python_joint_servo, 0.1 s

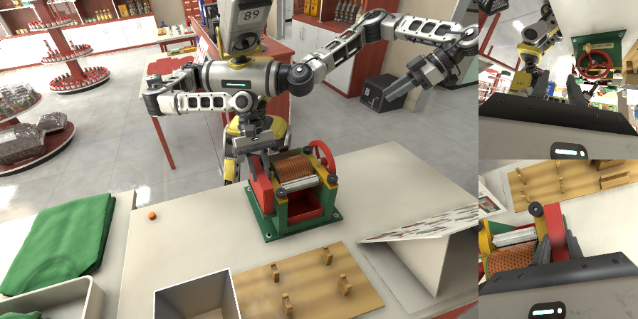R joints 96 -7 -87 88 -111 77 62, 421 183 201, 42 29 -86, 58 -81 1, 30. L joints 56 140 -69 90 -28 115 58, 79 501 308, 7 -71 -70, 99 10 0, 35. Torso joints 379. Base. Camera 878 348 661, -70 -34 -63, -36 93 -11
right.servo_j([1.680, -0.122, -1.518, 1.535, -1.934, 1.353, 1.082])
right.gripper.move(0.030)
left.servo_j([0.984, 2.436, -1.206, 1.567, -0.488, 2.015, 1.016])
left.gripper.move(0.035)
torso.move(0.379)
base.move(0.000, 0.000, 0.000)

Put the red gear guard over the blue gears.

right.servo_j([1.680, -0.122, -1.517, 1.534, -1.932, 1.352, 1.080])
right.gripper.move(0.045)
